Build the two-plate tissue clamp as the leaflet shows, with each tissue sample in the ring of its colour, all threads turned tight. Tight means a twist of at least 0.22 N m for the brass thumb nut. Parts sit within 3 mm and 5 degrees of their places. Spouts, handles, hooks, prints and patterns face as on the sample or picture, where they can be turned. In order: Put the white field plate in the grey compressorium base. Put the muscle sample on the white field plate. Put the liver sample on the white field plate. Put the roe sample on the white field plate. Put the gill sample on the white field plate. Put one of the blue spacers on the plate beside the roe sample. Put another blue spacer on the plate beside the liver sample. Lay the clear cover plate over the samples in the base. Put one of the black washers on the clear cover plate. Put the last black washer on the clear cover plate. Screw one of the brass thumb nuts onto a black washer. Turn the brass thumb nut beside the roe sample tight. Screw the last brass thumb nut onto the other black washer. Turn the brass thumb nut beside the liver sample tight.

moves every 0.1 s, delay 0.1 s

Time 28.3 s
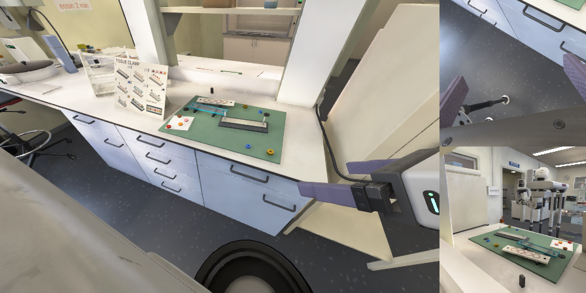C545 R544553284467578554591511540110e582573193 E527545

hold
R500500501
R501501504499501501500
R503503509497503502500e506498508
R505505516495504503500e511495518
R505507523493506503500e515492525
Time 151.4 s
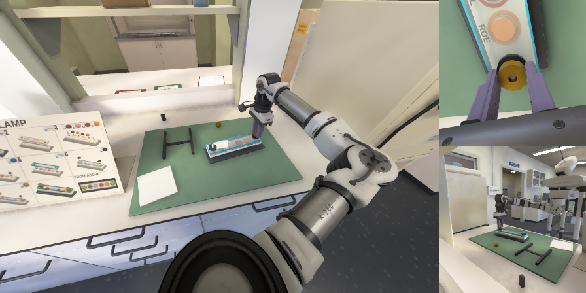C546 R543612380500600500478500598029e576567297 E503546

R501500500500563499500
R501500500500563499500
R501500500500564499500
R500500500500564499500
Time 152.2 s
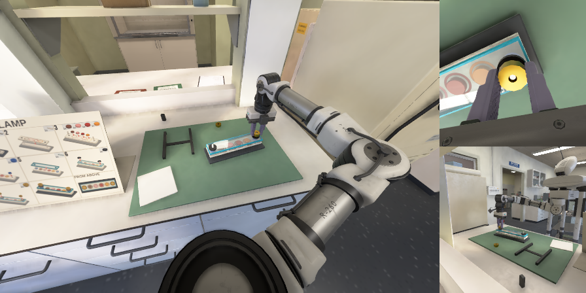C546 R543613380500600500600500505029e576561296 E503546

R500500500500563499500e498493500
R500500500500562500500
R500500500500554500500
R500500500499544500500
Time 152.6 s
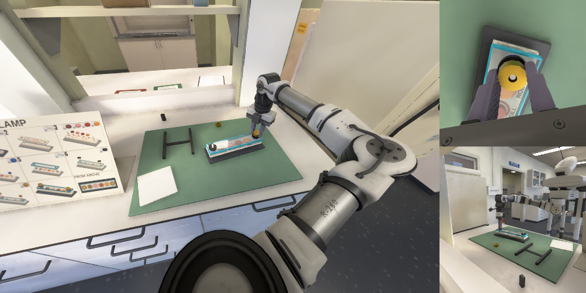C546 R543613380500600500568501427029e575558296 E503546

R500500500499538500500
R500500500500537500500
R500500500500537500500
R500500500500536500500
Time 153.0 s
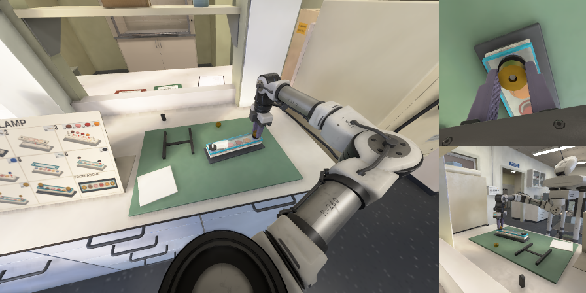C546 R543613380500600500518500402029e575555295 E503546

R500500500500536500500
R500500500500497500500
hold
hold
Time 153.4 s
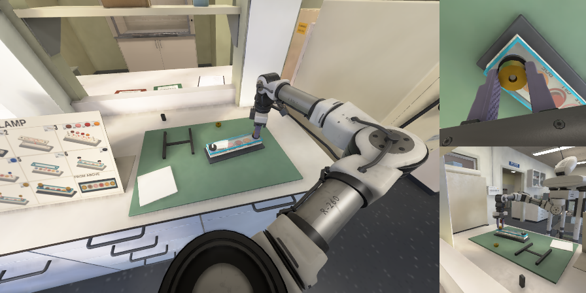C546 R543613380500600500478500402029e574553295 E503546

hold
hold
R500500500500506500500
R500500500500512500500
R500500500500511500500
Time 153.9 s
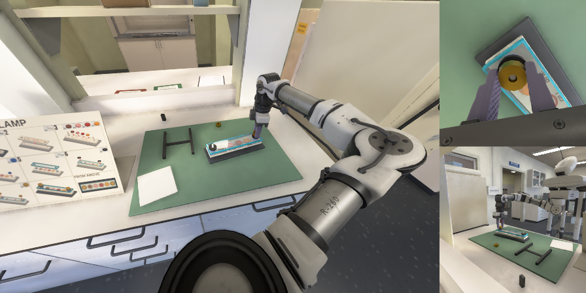C546 R543613380500600500494500400029e574553295 E503546

hold
hold
R500500500500502500510
hold
hold
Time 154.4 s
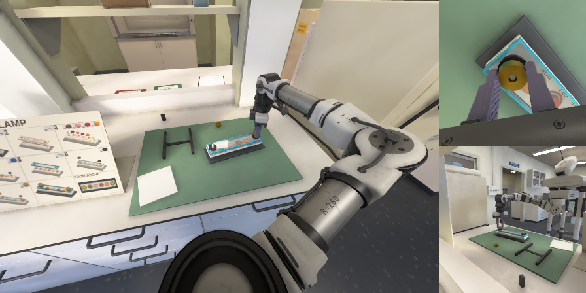C546 R543613380500600500486500401029e574553295 E503546

hold
hold
hold
hold
hold
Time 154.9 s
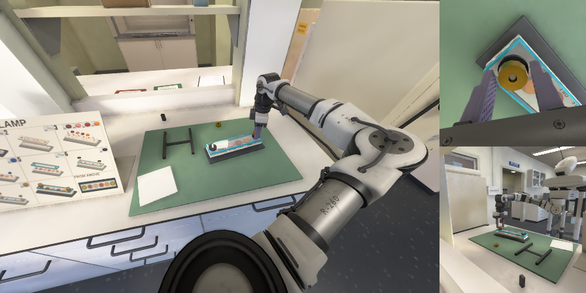C546 R543613380500600500484500401039e574553295 E503546

R499487502500493500507
R496474505500484500500
R487466512500469500500
R478471520500457500500
